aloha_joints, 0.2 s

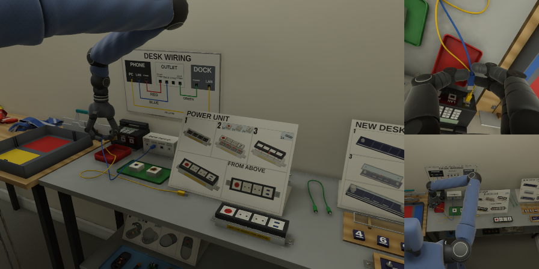R joints 94 17 -115 101 -62 2 63, 686 38 86, -6 8 -100, -34 93 9, 5, tips 0 -16 158, 15 8 160, -15 15 160. Torso joints 796. Base. Camera -197 -862 593, 84 39 -38, 42 -91 0
[1.633, 0.300, -2.004, 1.771, -1.086, 0.037, 1.099, 0.03, 0.000, -0.016, 0.158, 0.015, 0.008, 0.160, -0.015, 0.015, 0.160, 0.796, 0.000, 0.000, 0.000]

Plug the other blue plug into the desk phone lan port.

[1.606, 0.316, -1.985, 1.732, -1.084, 0.022, 1.205, 0.00, 0.000, -0.003, 0.151, 0.015, -0.003, 0.154, -0.015, 0.005, 0.155, 0.796, 0.000, 0.000, 0.000]
